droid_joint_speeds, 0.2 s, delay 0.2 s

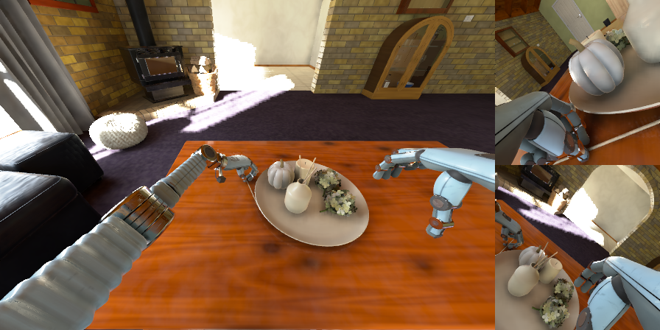R joints -27 86 80 144 75 -68 51, 518 -300 283, 0 0 -100, 100 0 0, 108, tips 16 23 126, 25 155 127, 7 155 127, -11 156 122, -28 156 103. L joints 93 26 -32 29 89 -48 -60, 853 3 17, 3 -4 -100, -57 82 -5, 4, tips 16 -78 126, 26 -98 127, 7 -98 127, -9 -63 72, -20 -60 63. Torso joints 22. Camera 310 0 527, 78 0 -63, 0 -100 0

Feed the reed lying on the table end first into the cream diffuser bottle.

[0.00, 0.01, -0.01, 0.00, 0.00, 0.00, 0.01, 0.00, 0.000, 0.000, 0.000, 0.000, 0.000, 0.000, 0.000, 0.000, 0.000, 0.000, 0.000, 0.000, 0.000, 0.000, 0.000, -0.11, 0.15, 0.09, 0.14, 0.11, -0.25, -0.25, 1.00, 0.000, -0.028, -0.002, 0.000, 0.000, 0.000, 0.000, 0.000, 0.000, 0.000, 0.000, 0.000, 0.000, 0.000, 0.000, 0.000]
